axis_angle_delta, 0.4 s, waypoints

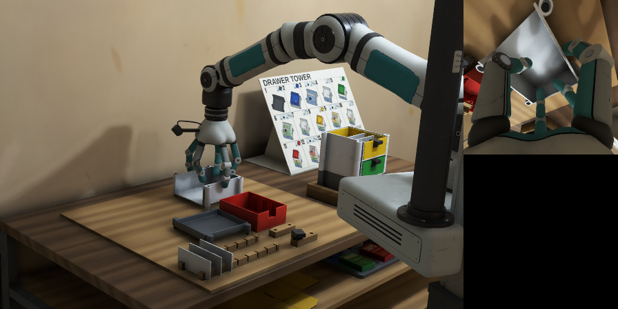R 733 241 870, 0 0 -100, 38 -93 0, 51, tips 0 -37 146, 61 -20 147, 19 26 147, -19 26 146, -62 -20 147. Base. Camera -932 890 1447, 89 -37 -28, -37 -93 5

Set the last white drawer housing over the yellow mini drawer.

gripper: 5.2; thumb: 0.0 0.0 0.0; index: -1.8 0.4 -0.1; middle: 0.0 0.0 0.0; ring: 0.0 0.1 0.0; little: 1.9 0.4 -0.1
base: 0.0 0.0 0.0
